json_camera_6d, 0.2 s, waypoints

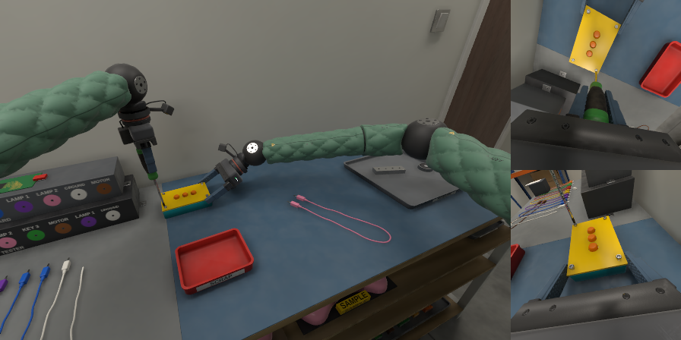R -166 69 790, -79 61 -5, -39 -45 80, 100. L -283 -13 636, 4 86 51, 56 40 -73, 29. Base. Camera 487, -4 -86 -51
{"right": {"position": [-0.166, 0.069, 0.790], "rotation": [-0.465, -0.654, -0.596, -0.392, -0.452, 0.801], "gripper": 0.100}, "left": {"position": [-0.283, -0.013, 0.636], "rotation": [0.829, -0.311, 0.464, 0.557, 0.402, -0.727], "gripper": 0.029}, "base": [0.000, 0.000, 0.000]}

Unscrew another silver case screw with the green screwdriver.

{"right": {"position": [-0.166, 0.069, 0.790], "rotation": [-0.467, -0.653, -0.596, -0.391, -0.452, 0.802], "gripper": 0.088}, "left": {"position": [-0.284, -0.014, 0.638], "rotation": [0.996, -0.072, 0.047, 0.076, 0.502, -0.861], "gripper": 0.010}, "base": [0.000, 0.000, 0.000]}
